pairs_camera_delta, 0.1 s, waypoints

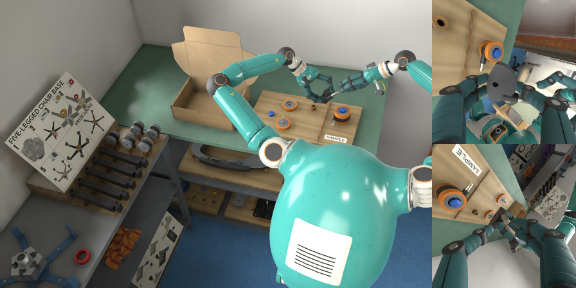R 504 -215 1717, -70 34 63, -68 -2 -74, 37, tips 0 -27 146, 12 26 146, -12 27 147. L 444 -201 1787, 75 59 32, 63 -47 -62, 41, tips 0 26 144, 12 -32 147, -12 -33 147. Base. Camera 1431, -12 -66 -74

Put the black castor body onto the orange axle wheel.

R: position x=+18 y=-16 z=-28 rotation rx=+0.0 ry=+0.0 rz=-0.1 thumb thumb_x=+0 thumb_y=+0 thumb_z=+0 index index_x=+0 index_y=+0 index_z=+0 middle middle_x=+0 middle_y=+0 middle_z=+0 | L: position x=-29 y=+13 z=+14 rotation rx=+2.4 ry=-5.1 rz=+5.5 grip=-15 thumb thumb_x=+0 thumb_y=-24 thumb_z=-10 index index_x=+0 index_y=+19 index_z=-5 middle middle_x=+0 middle_y=+20 middle_z=-5 | base forward=+0 left=+0 turn_left=+0.0
